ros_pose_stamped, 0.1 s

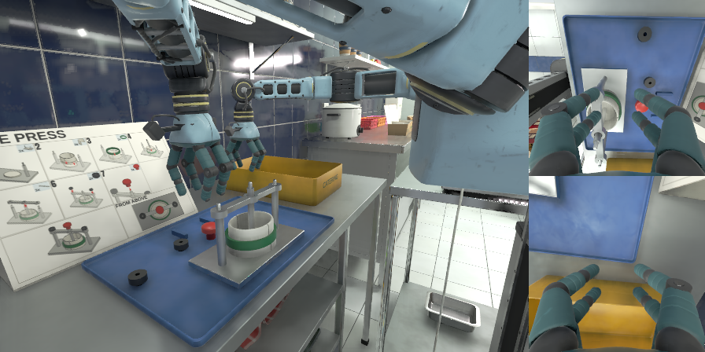R 583 -148 125, 0 0 -100, 100 6 0, 45, tips 19 -31 131, 19 31 131, -19 31 131, -19 -31 131. L 450 188 163, -2 -2 -100, 100 -6 -2, 44, tips 18 30 131, 19 -30 131, -19 -30 131, -19 30 131. Base. Camera 102 542 310, 50 -83 -25, -86 -51 -2
right_pose: {position: {x: 0.5830, y: -0.1483, z: 0.1253}, orientation: {x: -0.686, y: -0.728, z: 0.001, w: 0.002}}
right_gripper: {position: 0.0453}
right_thumb: {thumb_x: 0.0186, thumb_y: -0.0308, thumb_z: 0.1312}
right_index: {index_x: 0.0186, index_y: 0.0307, index_z: 0.1314}
right_middle: {middle_x: -0.0186, middle_y: 0.0312, middle_z: 0.1310}
right_ring: {ring_x: -0.0186, ring_y: -0.0312, ring_z: 0.1310}
left_pose: {position: {x: 0.4502, y: 0.1883, z: 0.1629}, orientation: {x: -0.729, y: -0.684, z: 0.014, w: 0.001}}
left_gripper: {position: 0.0444}
left_thumb: {thumb_x: 0.0183, thumb_y: 0.0303, thumb_z: 0.1309}
left_index: {index_x: 0.0186, index_y: -0.0303, index_z: 0.1309}
left_middle: {middle_x: -0.0186, middle_y: -0.0304, middle_z: 0.1313}
left_ring: {ring_x: -0.0186, ring_y: 0.0301, ring_z: 0.1309}
base: {forward: 0.0000, left: 0.0000, turn_left: 0.000}

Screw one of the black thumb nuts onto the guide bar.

right_pose: {position: {x: 0.5833, y: -0.1481, z: 0.1252}, orientation: {x: -0.686, y: -0.727, z: 0.002, w: 0.002}}
right_gripper: {position: 0.0460}
right_thumb: {thumb_x: 0.0186, thumb_y: -0.0311, thumb_z: 0.1312}
right_index: {index_x: 0.0186, index_y: 0.0314, index_z: 0.1315}
right_middle: {middle_x: -0.0186, middle_y: 0.0315, middle_z: 0.1313}
right_ring: {ring_x: -0.0186, ring_y: -0.0315, ring_z: 0.1313}
left_pose: {position: {x: 0.4823, y: 0.2292, z: 0.1236}, orientation: {x: -0.726, y: -0.687, z: 0.006, w: 0.001}}
left_gripper: {position: 0.0447}
left_thumb: {thumb_x: 0.0183, thumb_y: 0.0305, thumb_z: 0.1309}
left_index: {index_x: 0.0186, index_y: -0.0304, index_z: 0.1308}
left_middle: {middle_x: -0.0186, middle_y: -0.0305, middle_z: 0.1312}
left_ring: {ring_x: -0.0186, ring_y: 0.0302, ring_z: 0.1308}
base: {forward: -0.0002, left: 0.0000, turn_left: 0.000}
